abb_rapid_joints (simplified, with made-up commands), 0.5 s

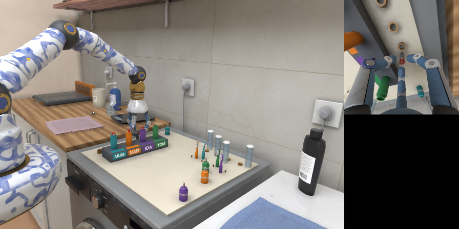R joints -33 56 -33 76 32 58 -41, 606 140 63, -1 0 -100, 80 59 -1, 28, tips 0 -21 146, 19 11 147, -19 11 147. Torso joints 585. Base. Camera -28 -754 441, 66 70 -26, 73 -68 3
MoveAbsJ [-33.3,55.5,-32.8,75.6,31.8,58.5,-41.5], v10, fine, tool0;
g_MoveTo 27.7;
Set_thumb [0.0,-21.4,146.3];
Set_index [19.4,10.8,146.9];
Set_middle [-19.0,10.9,147.0];
Set_torso [584.9];
Set_base [0.0,0.0,0.0];

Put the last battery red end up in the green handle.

MoveAbsJ [-33.1,56.2,-32.4,75.8,32.1,57.5,-41.7], v20, fine, tool0;
g_MoveTo 21.4;
Set_thumb [0.0,-17.4,147.3];
Set_index [14.4,7.8,146.9];
Set_middle [-14.0,7.9,147.0];
Set_base [-0.1,0.2,0.0];
